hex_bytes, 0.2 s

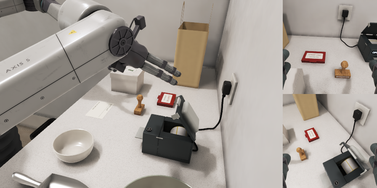R 33 197 518, 54 57 62, 75 0 -66, 126, tips 0 -75 146, 12 74 147, -12 74 147. L -75 292 823, 91 31 -26, -28 0 -96, 126, tips 0 75 146, 12 -74 147, -12 -74 147. Camera 474, 2 47 88, 100 -4 0

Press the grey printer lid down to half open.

done
